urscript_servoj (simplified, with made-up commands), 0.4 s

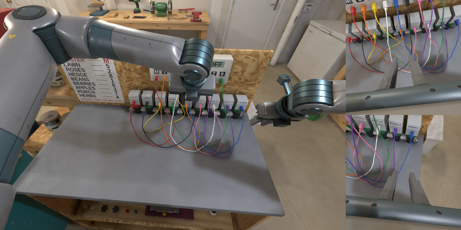R joints 114 58 -123 131 -119 64 -99, 583 -302 217, 50 0 -87, 0 -100 0, 30. L joints 104 14 -95 114 71 -88 100, 600 -24 293, 51 -1 -86, -1 -100 0, 30. Torso joints 801. Base. Head 4 44. Camera 138 4 670, 71 5 -70, 7 -100 0
right: servoj([1.9973, 1.0173, -2.1516, 2.2885, -2.0834, 1.1254, -1.7332])
right: rq_move(194)
left: servoj([1.8120, 0.2513, -1.6668, 1.9942, 1.2412, -1.5304, 1.7532])
left: rq_move(196)
set_torso([0.801])
set_base([0.000, 0.000, 0.0000])
set_head([0.0695, 0.7692])

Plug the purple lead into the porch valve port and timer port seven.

right: servoj([2.0073, 1.0267, -2.1493, 2.2983, -2.0732, 1.1341, -1.7383])
left: servoj([1.8168, 0.2927, -1.6606, 2.0712, 1.2548, -1.5529, 1.7848])
set_head([0.0684, 0.7688])
